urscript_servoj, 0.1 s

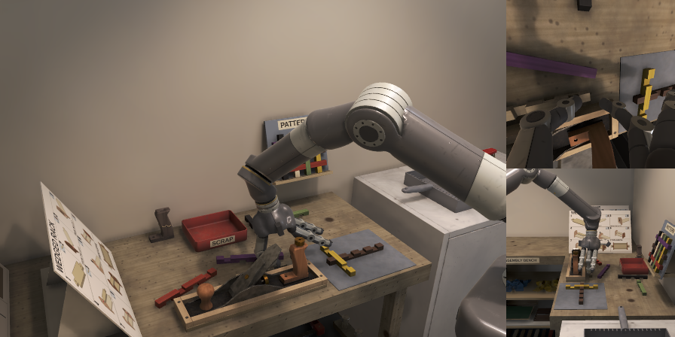R joints -26 56 -25 81 -10 68 104, 654 36 40, -15 -25 -96, -47 -83 29, 30, tips 0 -28 176, 30 125 157, 0 25 178, -30 122 159. Torso joints 819. Base. Camera -20 894 793, 62 -67 -41, -73 -68 1
servoj([-0.4501, 0.9741, -0.4437, 1.4107, -0.1662, 1.1813, 1.8231])
rq_move(205)
set_thumb([0.000, -0.028, 0.176])
set_index([0.030, 0.125, 0.157])
set_middle([0.000, 0.025, 0.178])
set_ring([-0.030, 0.122, 0.159])
set_torso([0.819])
set_base([0.000, 0.000, 0.0000])

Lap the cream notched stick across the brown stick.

servoj([-0.4357, 0.9645, -0.4471, 1.4333, -0.1634, 1.1620, 1.8102])
rq_move(203)
set_index([0.030, 0.124, 0.157])
set_middle([0.000, 0.026, 0.178])
set_ring([-0.030, 0.125, 0.156])
set_base([0.000, 0.000, 0.0004])
